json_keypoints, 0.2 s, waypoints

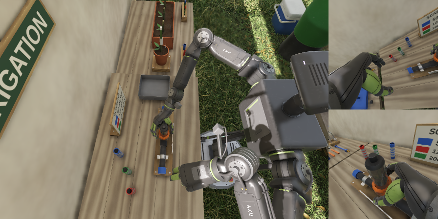R 496 -3 108, -19 68 -71, 96 26 -1, 71, tips 15 4 124, 23 90 125, 6 90 125, -10 40 65, -21 39 59. L 418 218 364, 0 0 -100, -99 -17 0, 68, tips 15 -6 125, 24 -88 126, 7 -88 125, -10 -40 66, -22 -39 59. Base. Camera 504 276 983, -1 -44 -90, -100 1 1
{"right": {"points": [519.4, -84.6, 192.5, 452.3, -15.0, 108.1, 539.7, 8.8, 106.9], "thumb": [14.9, 4.0, 124.4], "index": [23.4, 89.6, 125.5], "middle": [6.3, 89.5, 125.1], "ring": [-9.7, 40.4, 65.4], "little": [-21.1, 39.3, 59.0]}, "left": {"points": [417.2, 218.3, 483.7, 374.3, 211.1, 363.6, 460.8, 225.9, 363.8], "thumb": [15.2, -5.6, 124.8], "index": [23.6, -88.4, 125.7], "middle": [6.6, -88.2, 125.3], "ring": [-9.9, -40.2, 66.1], "little": [-21.6, -39.4, 59.2]}, "base": [0.0, 0.0, 0.000]}

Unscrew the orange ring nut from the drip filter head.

{"right": {"points": [501.0, -89.4, 192.2, 451.5, -7.4, 106.9, 541.8, -3.8, 105.9], "thumb": [14.8, 3.7, 124.4], "index": [23.4, 89.5, 125.5], "middle": [6.3, 89.3, 125.1], "ring": [-9.8, 40.5, 65.3], "little": [-20.9, 39.1, 59.0]}, "left": {"points": [417.3, 217.2, 483.7, 374.2, 209.9, 363.5, 461.0, 224.8, 363.8], "thumb": [15.2, -5.4, 124.7], "index": [23.6, -88.6, 125.7], "middle": [6.8, -88.2, 125.3], "ring": [-10.1, -40.3, 66.5], "little": [-21.4, -39.5, 59.1]}, "base": [0.1, 0.1, 0.000]}
